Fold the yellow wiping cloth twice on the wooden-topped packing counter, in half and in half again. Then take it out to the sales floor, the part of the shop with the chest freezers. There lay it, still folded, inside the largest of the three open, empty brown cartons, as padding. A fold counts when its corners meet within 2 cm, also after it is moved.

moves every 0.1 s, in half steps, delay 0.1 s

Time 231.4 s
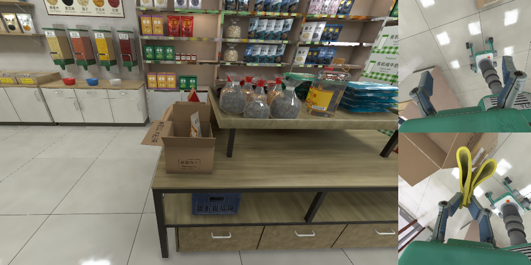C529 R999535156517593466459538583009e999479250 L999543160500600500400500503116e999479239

B512500500
B525500500
B537500499
B548500499
B556500499
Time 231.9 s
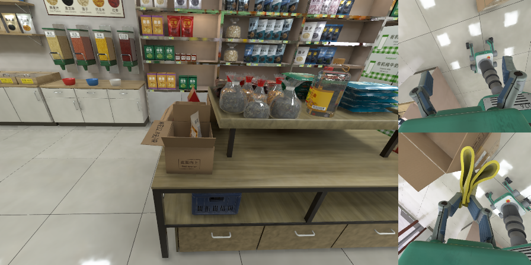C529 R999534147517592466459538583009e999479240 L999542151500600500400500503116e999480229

B562500498
B564500498
B563500499
B558500499
B551500499
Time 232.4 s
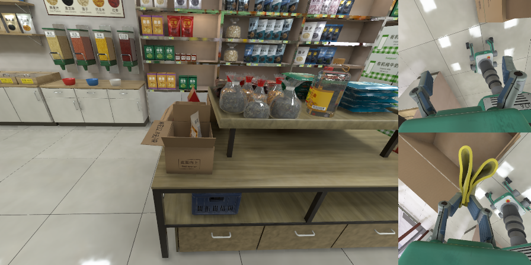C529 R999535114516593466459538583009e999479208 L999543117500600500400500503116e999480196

B542500499
B532499499
B518499499
hold
hold
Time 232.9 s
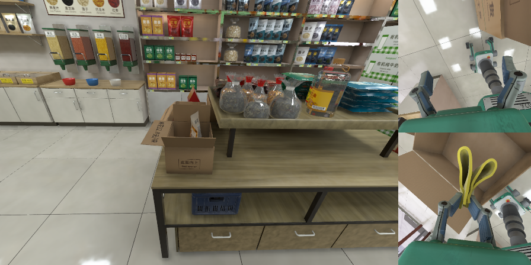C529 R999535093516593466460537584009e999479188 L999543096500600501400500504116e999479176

hold
hold
hold
hold
hold
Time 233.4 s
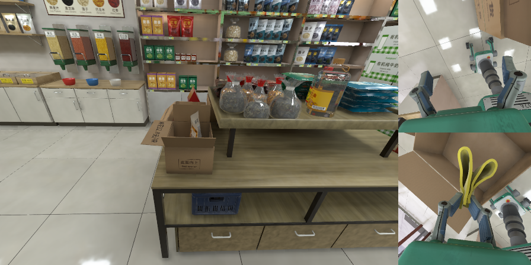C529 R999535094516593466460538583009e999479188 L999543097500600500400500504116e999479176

hold
hold
hold
hold
hold
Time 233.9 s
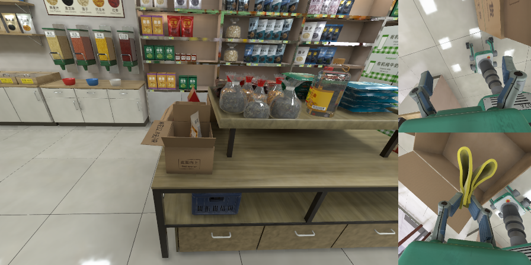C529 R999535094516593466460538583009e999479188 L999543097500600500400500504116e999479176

hold
hold
hold
hold
hold
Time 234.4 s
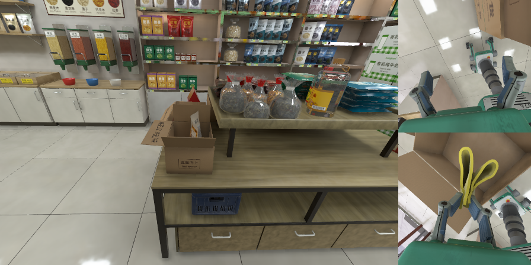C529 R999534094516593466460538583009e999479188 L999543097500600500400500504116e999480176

hold
hold
hold
hold
hold
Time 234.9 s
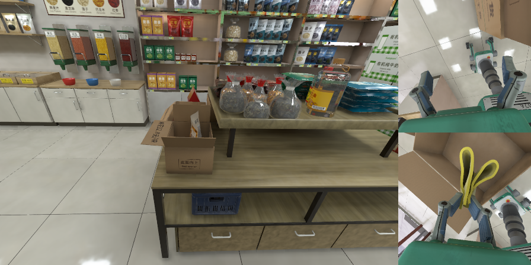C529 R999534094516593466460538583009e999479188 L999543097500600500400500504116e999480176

hold
R497506479500506500500e494516466
R494514453502510499500e487530438
R491524424503514501500e489546414
R489530409503516501500e496558401
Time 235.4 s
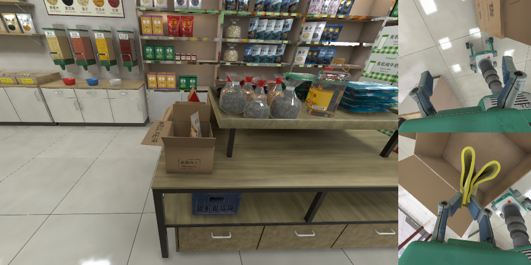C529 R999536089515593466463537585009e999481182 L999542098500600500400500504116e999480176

R488534403503518501500e503568397
R488534403500520500500e517568405
R489542409500520500500
R493550416500520500500
R496558429494514501500
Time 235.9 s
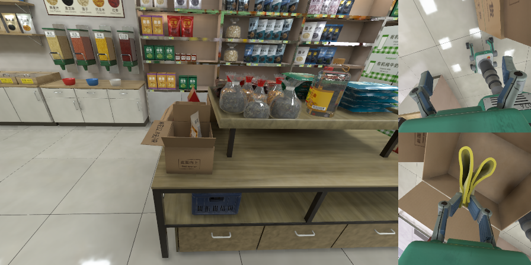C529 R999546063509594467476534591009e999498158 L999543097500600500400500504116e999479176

R498564444488506500500
R499568459485502497500
R501572469484500496500
R502574476485500497500e497524483
R502576476485500497500e503524482
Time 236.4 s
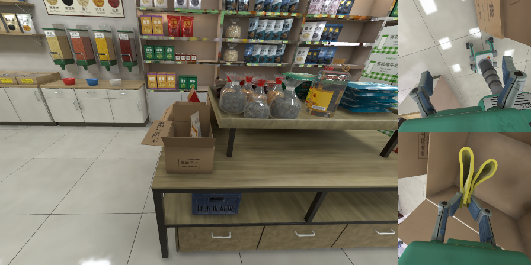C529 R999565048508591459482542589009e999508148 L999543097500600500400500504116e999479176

R505578476485500497500
R503578477485500497500
R503576477486500496500
R504572479486500496500
R502562483487502498500
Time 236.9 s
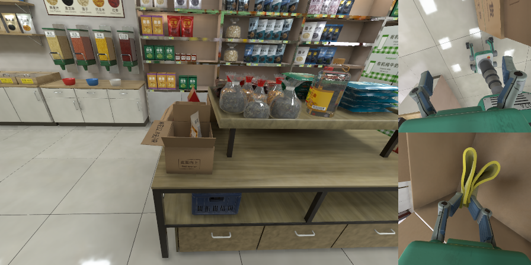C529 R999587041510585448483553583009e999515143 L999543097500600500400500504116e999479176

R502546487490502499500
R501520495493500500500
R501504502
hold
hold
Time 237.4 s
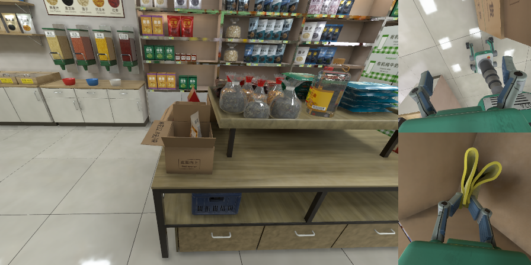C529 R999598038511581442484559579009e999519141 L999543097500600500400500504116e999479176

hold
hold
hold
R499494503
hold
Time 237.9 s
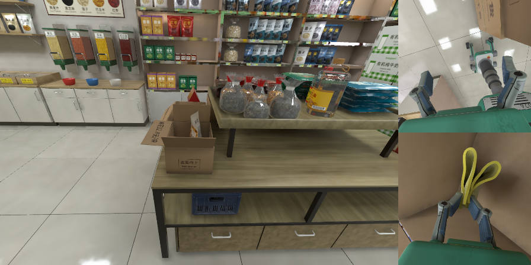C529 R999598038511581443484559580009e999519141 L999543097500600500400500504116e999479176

hold
hold
hold
hold
R500510507496500498500e508502498
R499526514492500498500
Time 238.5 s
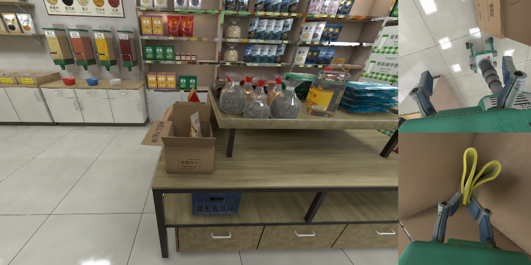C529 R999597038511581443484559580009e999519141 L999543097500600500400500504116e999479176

R498540520490500499500
R500550523490500499500
R499554526487500498500
R496552530487500498500
R496540533496500500500
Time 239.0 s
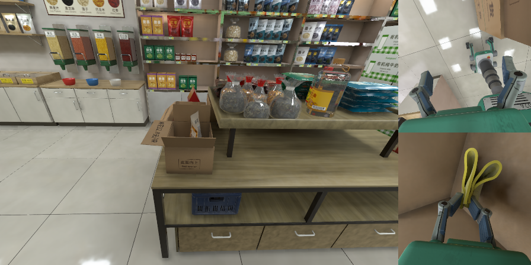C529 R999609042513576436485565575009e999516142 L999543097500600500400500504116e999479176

R496530533
R495526531504500500500
R494526534504500500500
R492526535505500501500
R497524534505500501500
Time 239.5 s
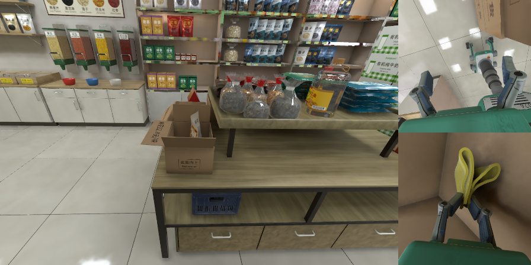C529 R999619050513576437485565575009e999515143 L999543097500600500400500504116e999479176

R496520530
R497514523503500501500e501506497
R498506513
hold
hold
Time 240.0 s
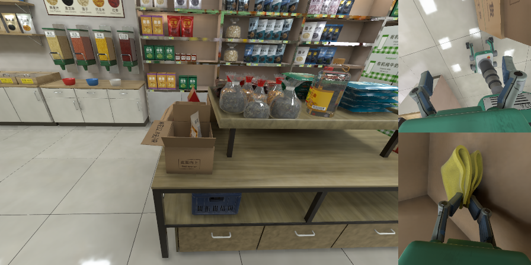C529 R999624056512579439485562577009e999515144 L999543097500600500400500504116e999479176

hold
R499498505
R499500510500500500510
R497498511500500500508
R499496510500500500521
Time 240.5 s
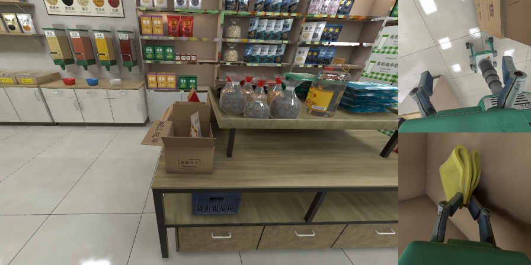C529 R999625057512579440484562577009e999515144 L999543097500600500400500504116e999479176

R499494510
R499492510500500500522
R497486515507500500500
R497480523518500503527
R493470527525500504500
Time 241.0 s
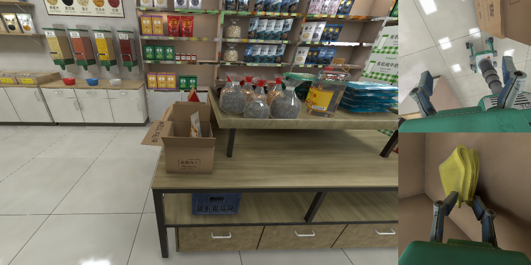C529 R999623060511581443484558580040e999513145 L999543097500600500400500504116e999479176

R492464526526496506503
R491472517526484508500
R497482506524472509503
R497488499523466508500
R497490495521464509504
